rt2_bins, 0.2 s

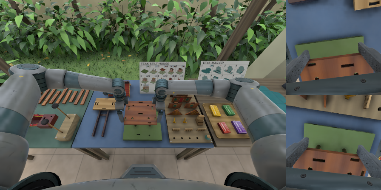R 516 -106 897, 1 -2 -100, -100 0 -1, 128. L 517 138 898, -1 2 -100, 100 0 -1, 128. Base. Head 0 50. Camera 134 -1 1550, 64 0 -77, 0 -100 0

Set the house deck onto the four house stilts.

0 129 123 118 128 128 128 0 129 123 119 128 128 128 0 128 128 128 128 128
